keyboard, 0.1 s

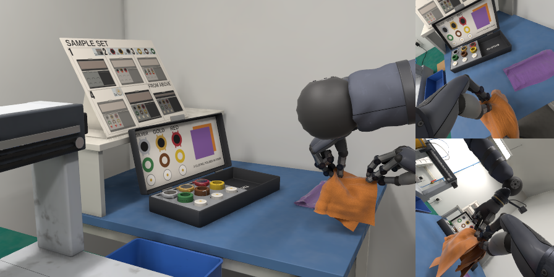R 380 290 965, -70 48 53, -56 -83 1, 0, tips 13 39 125, 25 48 125, 7 52 126, -10 43 56, -22 42 51. L 303 289 1005, 28 95 10, 85 -20 -49, 0, tips 15 -35 125, 25 -49 125, 8 -49 126, -10 -43 56, -22 -42 51. Base. Camera 432, 0 20 98, 100 0 0

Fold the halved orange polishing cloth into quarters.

R> a1 f2 s1 i1 l1 L> f1 i1 l1
